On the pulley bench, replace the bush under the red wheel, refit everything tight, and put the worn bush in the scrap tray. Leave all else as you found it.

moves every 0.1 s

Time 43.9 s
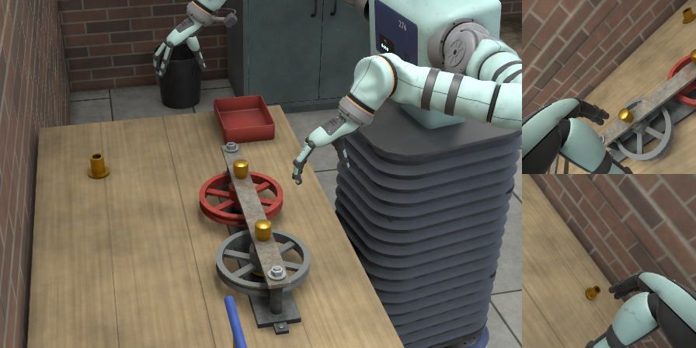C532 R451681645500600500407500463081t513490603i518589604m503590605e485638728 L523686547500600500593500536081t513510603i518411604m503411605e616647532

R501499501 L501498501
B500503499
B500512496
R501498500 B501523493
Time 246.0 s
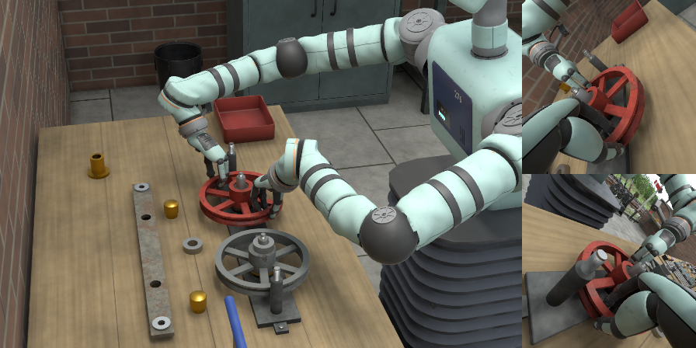C532 R471731607500600500569500428007t513531605i518550605m503551605e514680660 L500731577500600500570500428006t513469605i516450605m503450605e547682493

Rt508544466i497466479m501483491 Lt508456465i499533480m501519490
R501498500t508543466m500483491 Lm500519490
hold
Ri497466478
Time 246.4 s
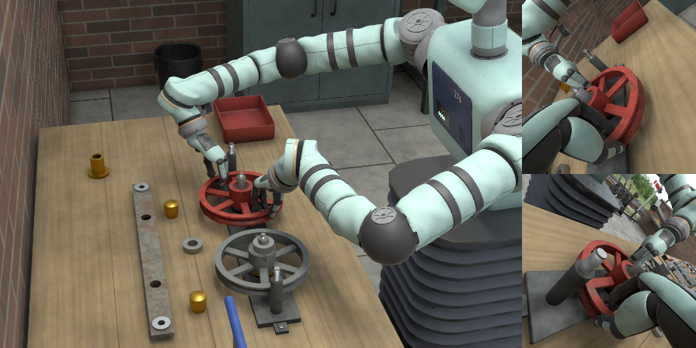C532 R470731607500600500569500428005t514533604i518549606m508550605e514680660 L500731577500600500570500428004t514468604i518451605m505451605e547682493

Li498532479
R502496500 L502496500
R502493500e498494497 L502493500
R502488500 L501488500
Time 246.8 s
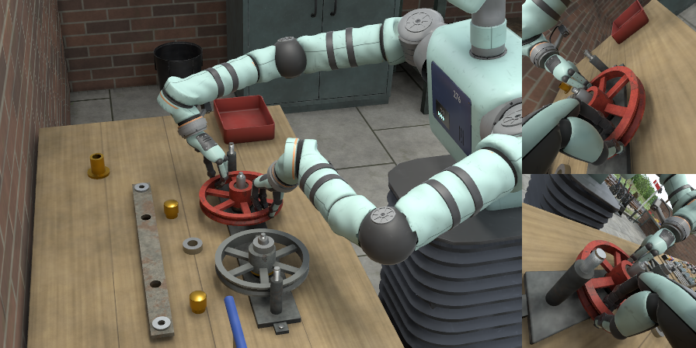C532 R470730607500600500569500428005t514532604i518549606m509550605e514679660 L500730577500600500570500428004t514468604i518451605m505451605e547682493

R502482500 L502483499
R503480500 L503481499
R503481500m496483490 L503481500
R502481500 L502480500
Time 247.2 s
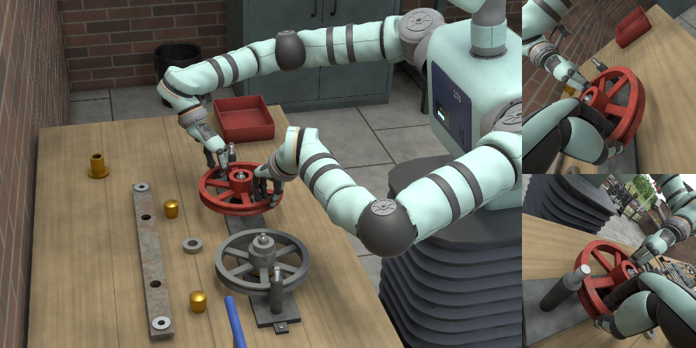C532 R471724607500600500569500428005t513532604i518549606m506550605e513676662 L500723577500600500570500428004t514468604i518451605m505451605e546678493

R502480500 L501479499
R502471500 L501473499
R502465499t510543465i497467478m501484491 L502467500
R502467499 L503468500
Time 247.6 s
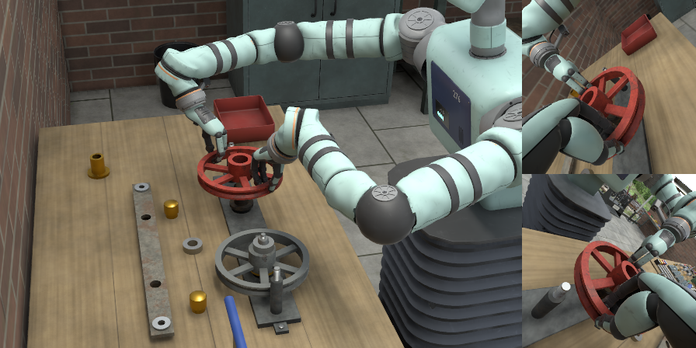C532 R470713607500600500569500428005t512532604i518549605m504550605e513671663 L499713577500600500569500428004t514468604i518451605m505451605e545671492

R503473500 L503473500
R502483500 L502483500
hold
hold
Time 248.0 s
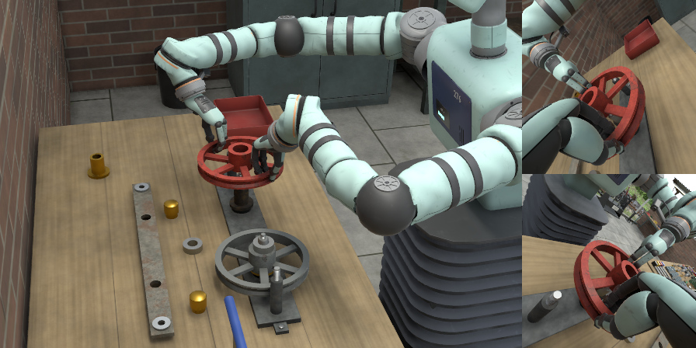C532 R470708607500600500569500428005t513532604i518549606m505550605e512668663 L500708577500600500570500428004t514468604i518451605m505451605e544667492

hold
hold
hold
R504495500 L503496499
R504495500 L503496499
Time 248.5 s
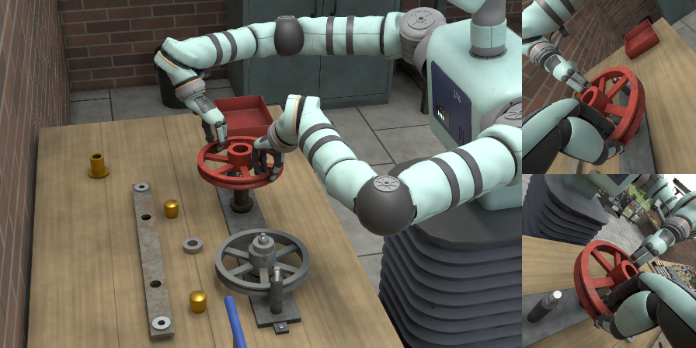C532 R470708607500600500569500428005t513532604i518549606m505550605e512668663 L500708577500600500570500428004t514468604i518451605m505451605e545667492

L503496499
hold
hold
R516496497500502500500 L513496495500503500500
R531496495500506500500 L524496489500506500500
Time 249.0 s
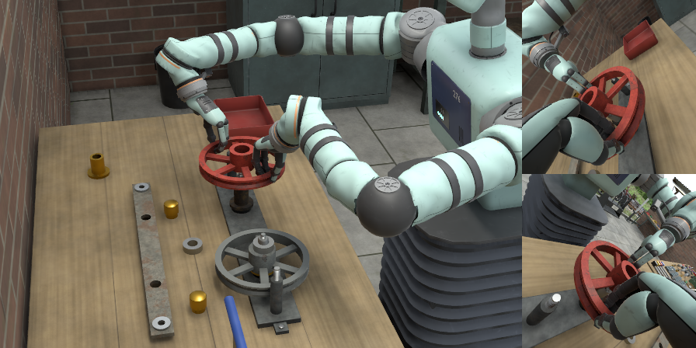C532 R473708607500600500568500427005t513532604i518549605m505550605e513668665 L501708577500600500568500427004t514468604i518451605m505451605e545667490

R545496493500510500500 L534496483500509500500
R555496491500513500500e515503537 L540497479499513500500
R560498491500515500500e517502535 L542499478499515499500
R560502491500516500500e517503530 L540502478500516499500
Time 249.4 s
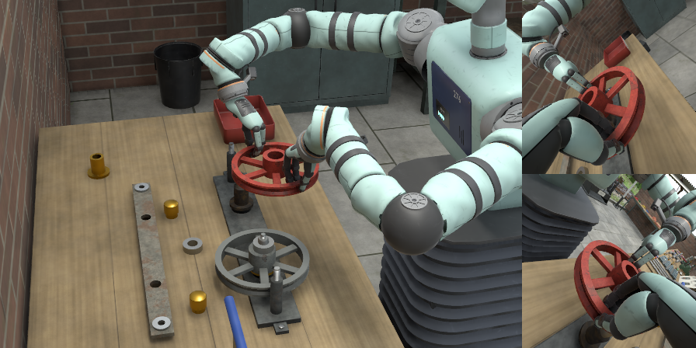C532 R494709603500600501554501416005t513532604i518549606m505550605e520670682 L517709568499600500554500416004t514468604i518451605m505451605e554667479

R555512492500516499500e516508525 L534513480500516499500
R549525493499516499500e514513519 L527525483500516499500
R538535496499515499500e513518514 L517535487500515499500t506457467
R528540499500514499500e512522510 L508541491499514499500
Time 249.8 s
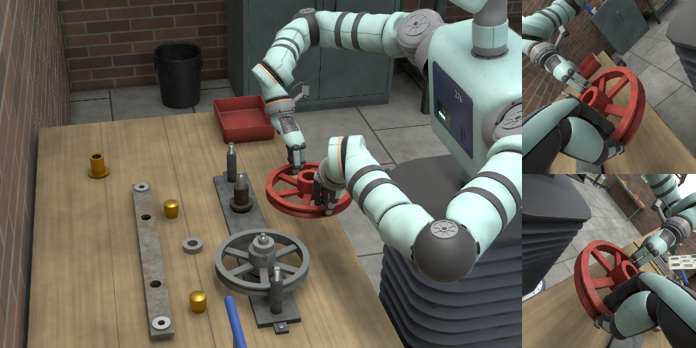C532 R515720600500600500533500405005t513532604i518549606m505550605e526675691 L528720561500600500533500405004t514468604i518451605m505451605e564675471

R518536500500511500500e510521506 L502536495499511499500
R511528501500507500500e508518503 L500528498499507500500
R506518501500504500500e505512501 L501518499500504500500
R503511501e502508499 L502510499
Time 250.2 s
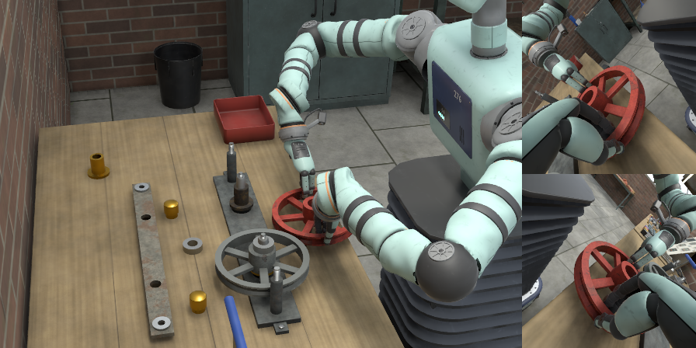C532 R520734600500600500521500402005t513532604i518549606m505550605e530683693 L528734559500600500521500402004t514468604i518451605m505451605e566684472

R502507500e501506498 L501507499
R501506500e501505498 L501505499
R501502501e501503500 L501501500
Re499501499 L502498500
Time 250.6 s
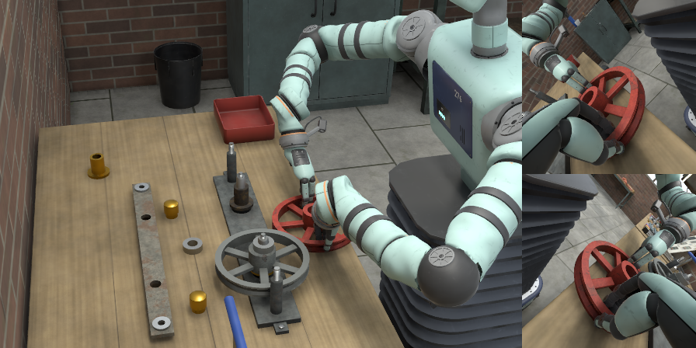C532 R520738600500600500521500402005t513533604i518549606m505550605e531685692 L528738559500600500520500402004t514468604i518451605m505451605e567686473

hold
R501497500
R501499500t507536477i497474485m499486493 L501500499t503464477i498526486m499515492
Rt502514495i499490497m499495498 L501500499499499500500t500486495i500509497m499505498
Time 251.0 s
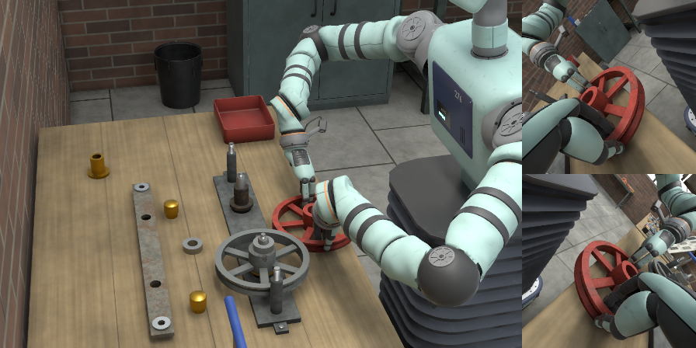C532 R520738600500600500521500402005t513532604i519549606m505550605e531685692 L528738559500600500521500402005t513468604i518451605m502451605e566686473

R501499500500499500500t500499500i500501500m500501500 L501499499499498500500t500501500i500499500m501500500
Rt500499500i500501500 Lt501501500i500499500m503499500
R501498501t500499500i500502500m501502500 L501499499t501501500i500498500m502498500
R501493501t500499500i500502500m501502500 L501493500500501500500t500502500i500498500m501498500
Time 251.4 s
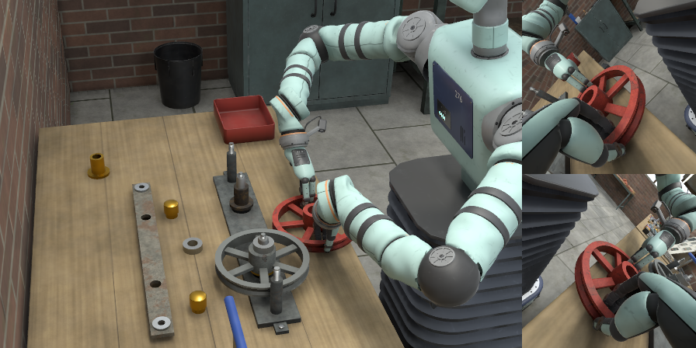C532 R520737600500600500522500402010t513530604i519552606m505553605e531685692 L528737559500600500522500402010t514470605i518448606m505448606e566686473

R501486500500501500500t500493500i500505500m500506500 L501486500t500507499i500495499m501495499
R501479500t500488500i499510499m499512500 L502479500t500513499i499489499m500490499
R501473500500503500500t500484500i499514499m499516500 L502473500t500515500i500486500m499487500
R498464499500515500500t500482500i499516499m499518500 L501463498500498500500t499511500i500491500m499491500
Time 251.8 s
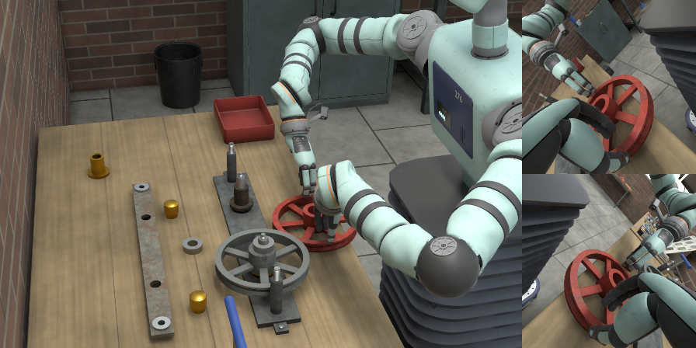C532 R520728600500600500516500401034t513518605i518563605m505566605e530680693 L528728559500600500521500402033t513483604i518437605m505437605e565681472

R495457498501528500500t500484500i500514500m499514500 L502456494500495500500m499496500
R487455496500538500500m499507500 L506457482500492500500
R478459494500544500500i500504500m499501500 L509464469500491500500m499500500
R469470491500547500500 L510479463500493500500
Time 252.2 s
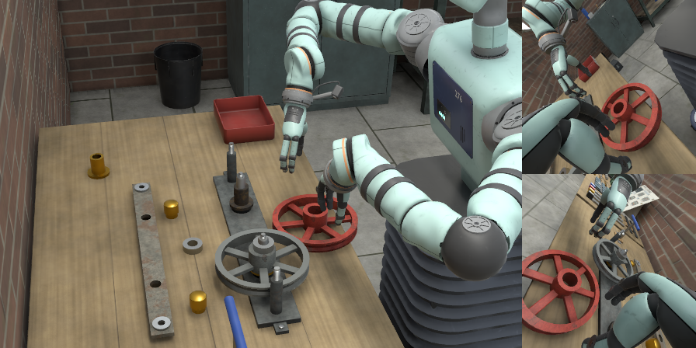C532 R512710599500600501458501409058t513505605i518574605m504575605e528668694 L531711549500600499533500405038t513486604i518435605m504436605e571667465

R461482488500547500500 L509492463500495500500
R455493487500547500500 L507498471500496500500
R454501488500546501500 L504499482500497500500
R460512491500541501500 L502499492
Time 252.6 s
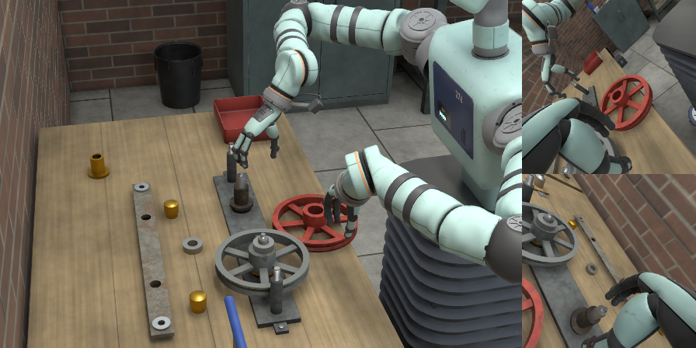C532 R495708594501600500413501450058t513504605i518574605m504574605e519665681 L533711539499600500537500407039t513486604i518435605m503436605e584662459

R469520493500533501500
R484521497500519501500
R496517500
R501512501
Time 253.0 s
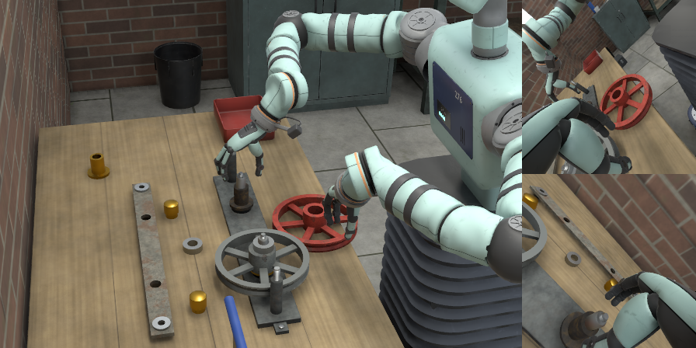C532 R486717592500600500402500479058t513504605i518574605m504574605e515669672 L533711538500600500538500407039t513486604i518435605m503436605e585662459

R502508501
hold
L501499500
hold
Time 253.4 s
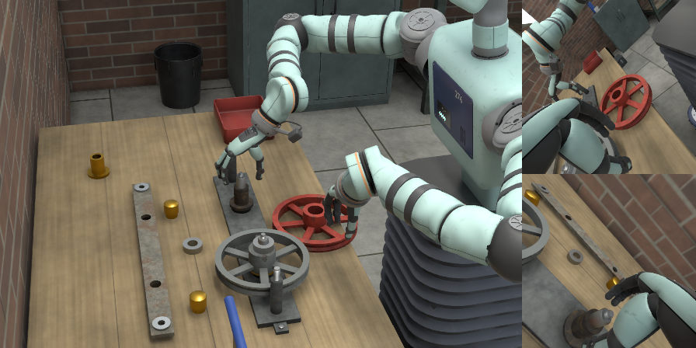C532 R486718592500600500402500479058t513504605i518574605m504574605e515670672 L533711538500600500538500407039t513486604i518435605m503436605e585662459

R501499501
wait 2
R500499501 L500499501
R499499501 L499499502
hold
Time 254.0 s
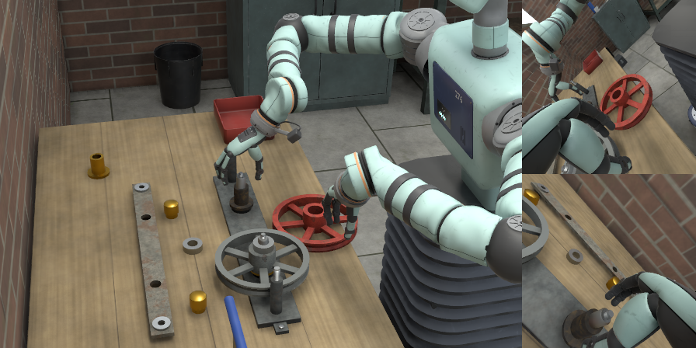C532 R485719592500600500402500479058t513504605i518574605m504574605e515670672 L533711538500600500538500407039t513486604i518435605m503436605e584662459

hold
hold
R501505501t500505500i500495500m500496500
R501512502m500495500
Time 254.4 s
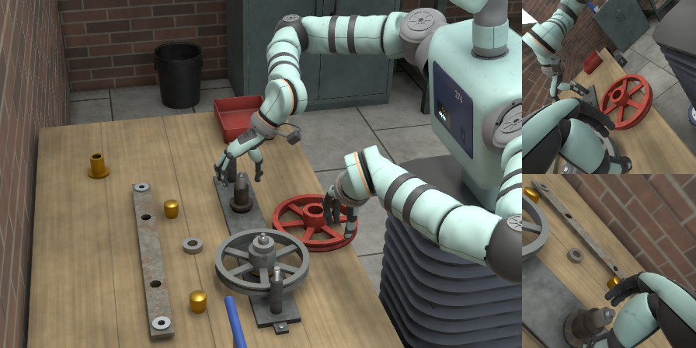C532 R485720592500600500402500479057t513505605i518573605m504574605e515671672 L533711538500600500538500407039t513486604i518435605m503436605e584662459

R501514502500501500500t500505500i500495500m500495500
R501513501t500505500i500495500m500495500
R502510500i500495500m500495500
R502506500t499504500i500495500m500495500
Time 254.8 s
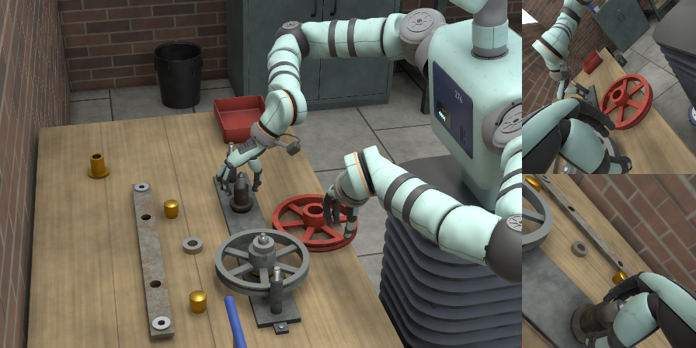C532 R485726592500600500402500480043t513511605i518566605m504567605e516675672 L533711538500600500538500407039t513486604i518435605m503436605e584662459

R501503501t499504500i500495500m500495500
Rt500504500i500495500m500495500
Rt500504500i500495500m500495500
Rt500504500i500495500m500495500
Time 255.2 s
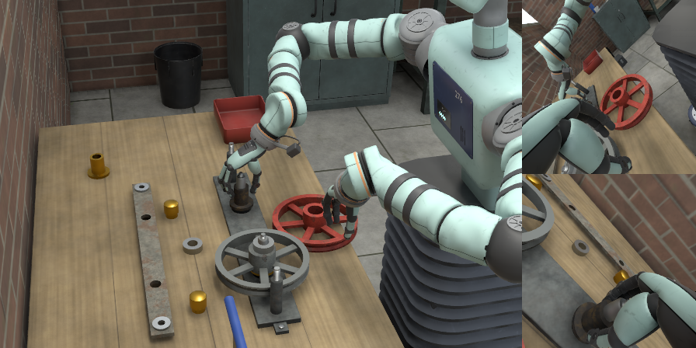C532 R485727593500600500402500480033t513516605i518560605m504561605e516676672 L533711538500600500538500407039t513486604i518435605m503436605e584662459

R501498500t500504500i500495500m500495500
Rt500505500i500499500m500495500
Rt500505500i500501500m500495500
Rt500501500i500498500m500499500
Rt501507498i500492498m500497498
Rt501513496i500489497m500495497
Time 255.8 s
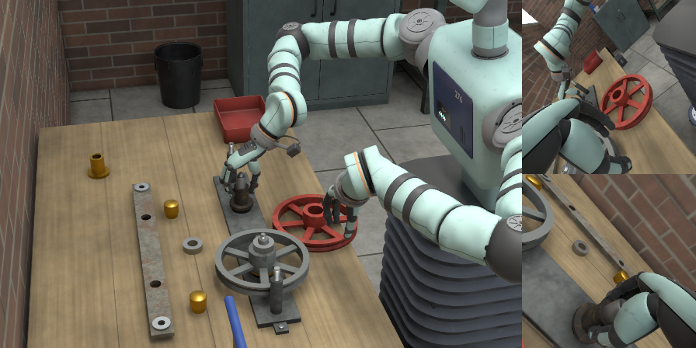C532 R485727592500600500402500480026t513519604i518558605m504557605e516676672 L533711538500600500538500407039t513486604i518435605m503436605e584662459

Rm500495498
Rt501513497m500495499
Ri499491498m500495499
R501496501
R501489501
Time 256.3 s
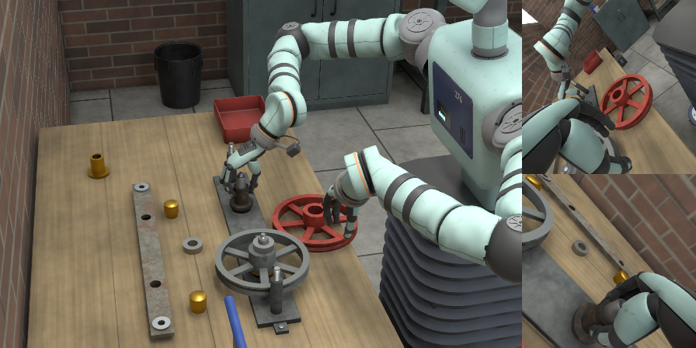C532 R485727593500600500402500480025t513520604i518558605m503556605e516675672 L533711538500600500538500407039t513486604i518435605m503436605e584662459

R501479501t501514497i499490498
R502471500t501515496i499489497m501494498
R502467500t501517496i500488497
R501465500t501518495i500486496m501493497
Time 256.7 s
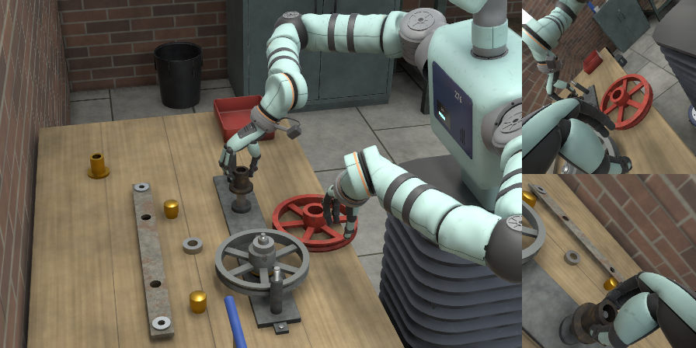C532 R485715593500600500402500480024t513521604i518558606m504556605e515669672 L533711539500600500538500407039t513486604i518435605m503436605e584662459

R501466500
R501472500
R501479501m500494498
R501488501
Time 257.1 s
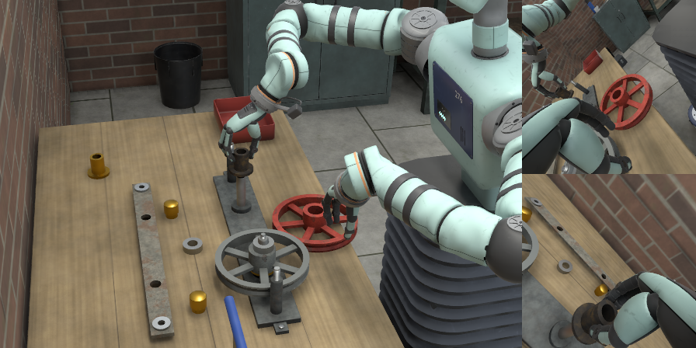C532 R485705592500600500402500480024t513521604i518557606m504556605e515662672 L533711538500600500538500407039t513486604i518435605m503436605e584662459

hold
hold
hold
R496494508
R489491518
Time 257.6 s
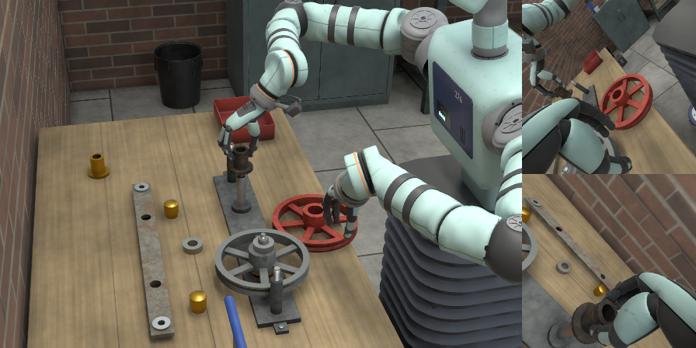C532 R484704594500600500402500480024t513521604i518557606m504556605e515661674 L533711538500600500538500407039t513486604i518435605m503436605e584662459

R480492531
R473495541
R468497547499500500500
R467498548
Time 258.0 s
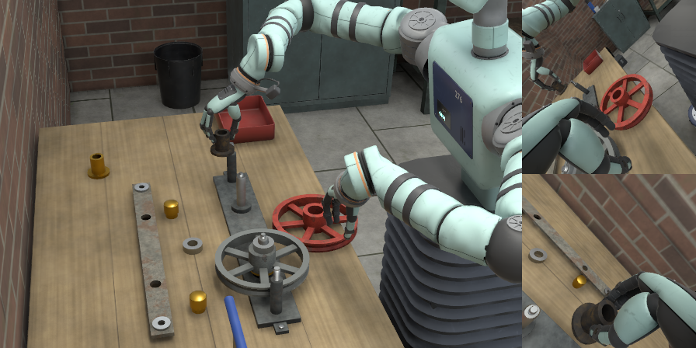C532 R473702610501600499402500479024t513521604i518557606m504556605e521661686 L533711539500600500538500407039t513486604i518435605m503436605e584662459

R468498548
R468500547499500500500
R470510543
R474522539500500500500
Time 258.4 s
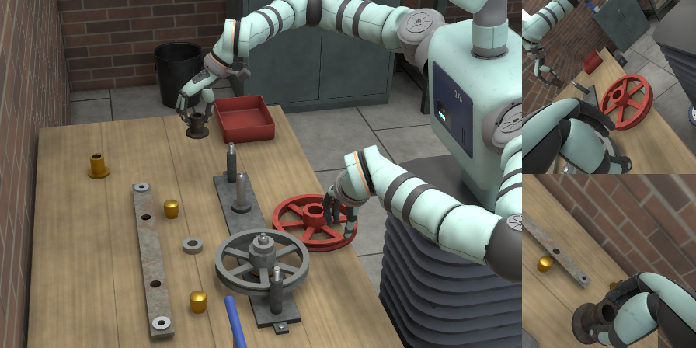C532 R459704630501600498402501479024t513521604i518557606m504556605e528662695 L533711539500600500538500407039t513486604i518435605m503436605e584662459

R481535529500500500500
R489543517
R495540508
R500532502
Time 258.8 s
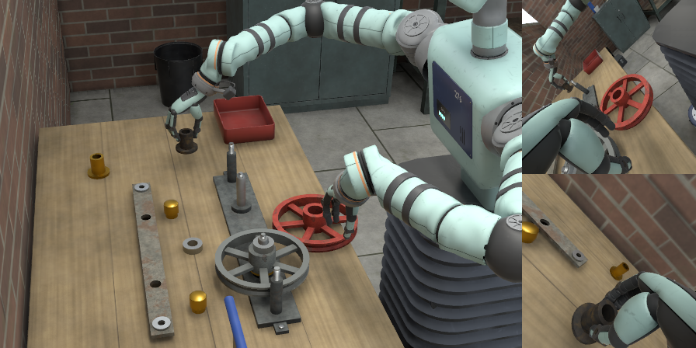C532 R452722640502600498402501479024t513521604i518557606m504556605e529670696 L532711539500600500538500407039t513486604i518435605m503436605e584662459

R502522500
R502516499
R502513499
R502510499
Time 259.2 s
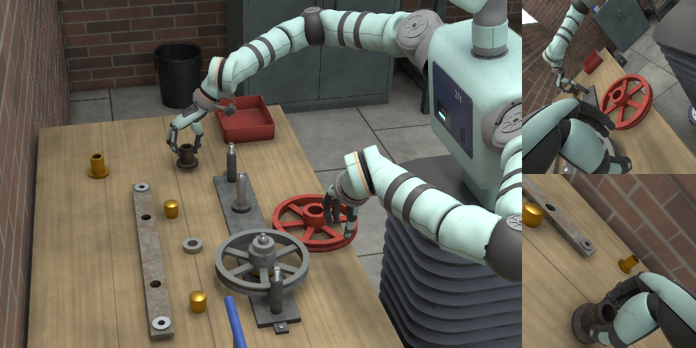C532 R452731640501600498402501479024t513521604i518557606m504556605e530675695 L533711539500600500538500407039t513486604i518435605m503436605e584662459

R501504499
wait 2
R502498500
hold
R501499500t501509498i499493498m500497499
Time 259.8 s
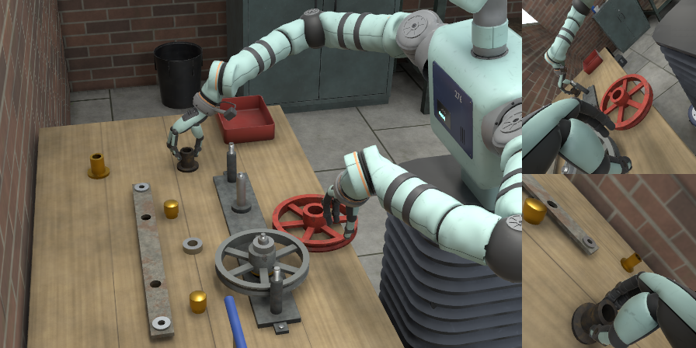C532 R452732639501600498402501479024t513521604i518557605m504556605e530676695 L533711539500600500538500407039t513486604i518435605m503436605e584662459

R501499500500499500500t500499500i500499500m500499500
Ri500501500m500501500
Rt500499500i500502500m500502500
Rt500499500i500502500m500503500
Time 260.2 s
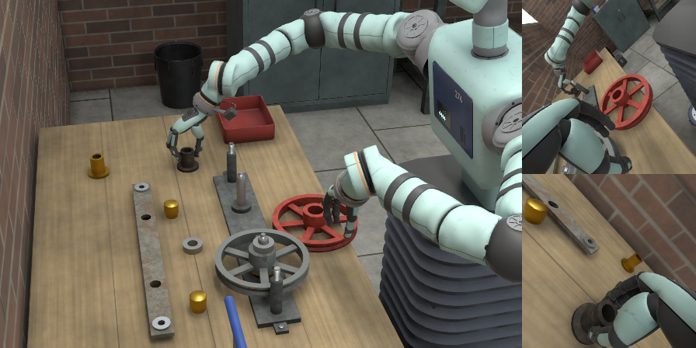C532 R452733639501600498402501478028t513518604i518559606m504557605e530676695 L533711539500600500538500407039t513486604i518435605m503436605e584662459

Rt500498500i500503500m500503500
R501494500t500491500i500508500m500510500
R501487500500501500500t500487500i500513500m500514500
R501480500i499512500m500514500
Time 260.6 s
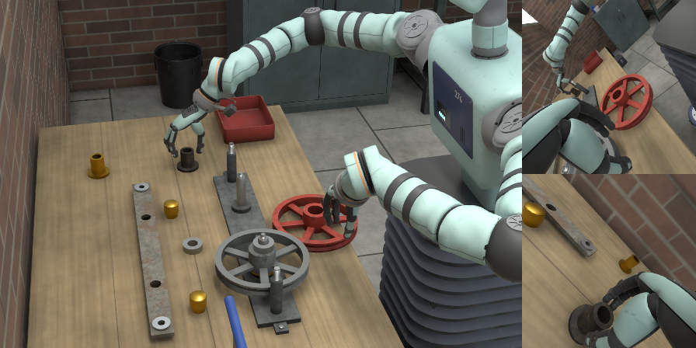C532 R452729639502600498402501479047t513509605i518569606m504568605e530675695 L533711539500600500538500407039t513486604i518435605m503436605e584662459

R501474500
R491474494500500501500
R472480483499501504500
R456488474499502506500
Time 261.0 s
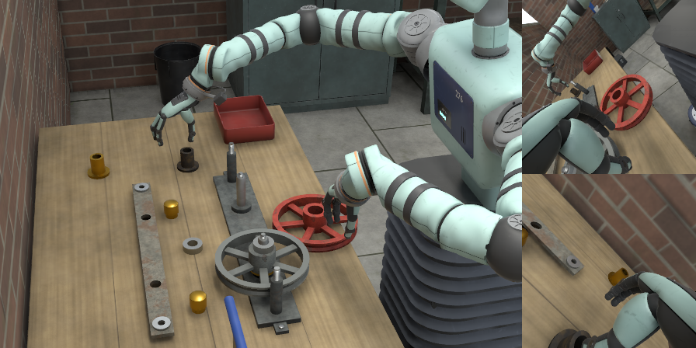C532 R444720635498600497402497480057t513505604i517574606m504574605e526672691 L533711539500600500538500407039t513486604i518435605m503436605e584662459

R448494469500502508500
R448498469500502508500e474507444
R452501471500501508500e478504441
R463503477500501507500e485504446
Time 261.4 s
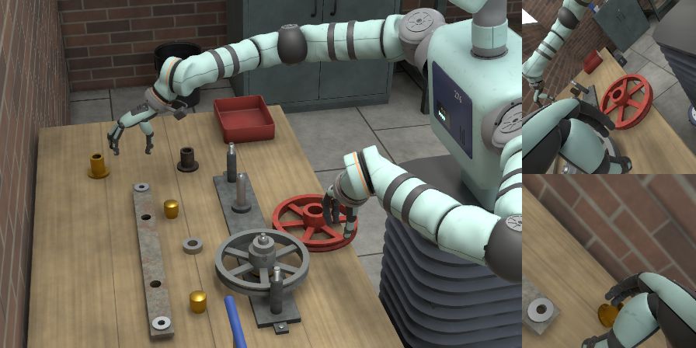C532 R421721622489599497402488482057t513505604i517574606m504574605e515675668 L532711538500600500538500407039t513486604i518435605m503436605e584662459

R477506486500501505500e492504459
R489506493
R497503498
hold
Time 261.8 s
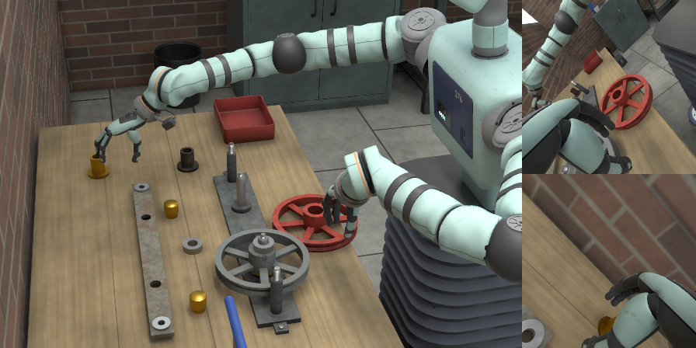C532 R416723619486599497403485483057t513505604i517574606m504574605e512676657 L533711538500600500538500407039t513486604i518435605m503436605e584662459

hold
R502499501500500501500
hold
hold
